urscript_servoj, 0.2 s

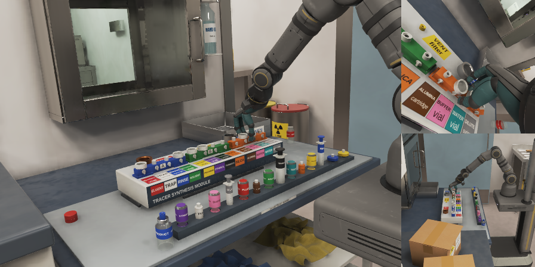R joints -1 26 -5 107 -20 11 19, 559 -33 867, -1 -9 -100, 100 -10 0, 18, tips 9 18 104, 20 47 105, 0 49 105. Torso joints 500. Base. Camera -170 691 1145, 77 -59 -25, -62 -78 -7
servoj([-0.0185, 0.4526, -0.0814, 1.8666, -0.3412, 0.1961, 0.3380])
rq_move(199)
set_thumb([0.009, 0.018, 0.104])
set_index([0.020, 0.047, 0.105])
set_middle([0.000, 0.049, 0.105])
set_torso([0.500])
set_base([0.000, 0.000, 0.0000])

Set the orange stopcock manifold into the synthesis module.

servoj([-0.0225, 0.4460, -0.0854, 1.8762, -0.3418, 0.1927, 0.3412])
rq_move(189)
set_thumb([0.009, 0.016, 0.104])
set_index([0.020, 0.050, 0.105])
set_middle([0.000, 0.051, 0.104])
set_base([0.000, 0.000, 0.0001])
